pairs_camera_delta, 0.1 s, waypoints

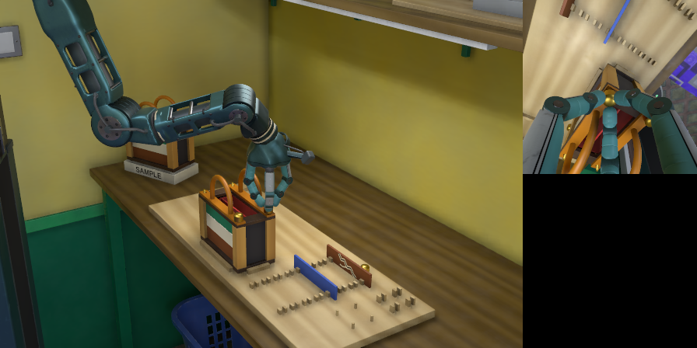R 15 60 1492, 0 92 39, -84 21 -50, 14, tips 0 -15 153, 13 8 153, -13 8 152. Base. Camera 813, -1 -92 -39

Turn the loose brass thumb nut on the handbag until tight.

position x=-1 y=-4 z=-2 rotation rx=-0.1 ry=-21.3 rz=-9.1 grip=-1 thumb thumb_x=+0 thumb_y=+0 thumb_z=+0 index index_x=-1 index_y=+0 index_z=+0 middle middle_x=+1 middle_y=+0 middle_z=+1
